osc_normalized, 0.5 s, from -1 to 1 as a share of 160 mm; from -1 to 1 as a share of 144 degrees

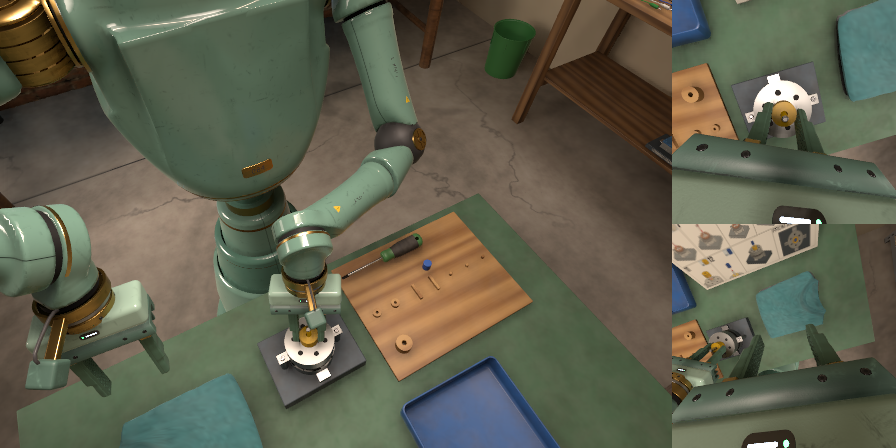R 438 -275 295, 30 -3 -95, -9 -100 0, 59. L 434 -42 123, 28 -14 -95, -47 -88 -1, 32. Base. Camera 683 -125 820, -50 27 -82, 48 88 0

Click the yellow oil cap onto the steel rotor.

[0.000, 0.000, 0.000, 0.000, 0.000, 0.000, -0.08, 0.001, 0.005, -0.091, 0.000, 0.000, 0.000, 1.00, 0.000, 0.000, 0.000]
